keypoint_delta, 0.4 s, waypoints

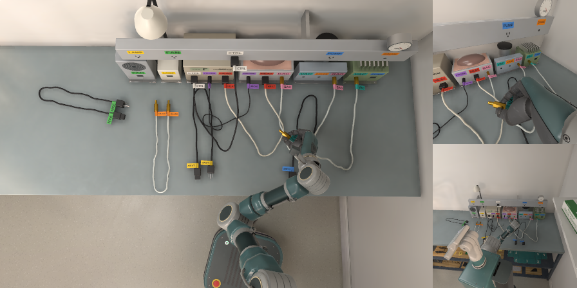R 256 1126 179, -46 82 33, 65 6 75, 4, tips 19 32 125, 16 57 125, 7 45 63, -10 43 56, -22 42 51. Base. Camera 2125, 0 99 13, 100 0 0

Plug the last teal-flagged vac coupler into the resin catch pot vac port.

R518503535518498532519500516t502523491i504478490m500500500r501500500l501499500 B500499500
